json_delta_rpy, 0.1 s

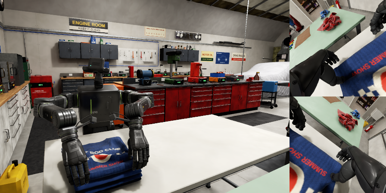R 734 -179 885, -13 9 -99, 98 17 -11, 57, tips 15 10 124, 21 83 125, 4 82 125, -13 82 122, -28 84 109. L 720 25 886, -11 -10 -99, -99 3 11, 56, tips 15 -11 125, 21 -82 125, 4 -81 126, -13 -82 122, -28 -84 109. Base. Camera 1395 -212 1287, -91 39 -16, 40 92 1

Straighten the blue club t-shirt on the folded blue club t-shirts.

{"right": {"position": {"x": 1.1, "y": 0.4, "z": 0.4}, "rotation": {"roll": 0.0, "pitch": -0.9, "yaw": 0.0}, "grip": 0.58}, "left": {"position": {"x": 1.0, "y": 0.3, "z": 0.6}, "rotation": {"roll": 0.1, "pitch": -0.8, "yaw": 0.0}}}
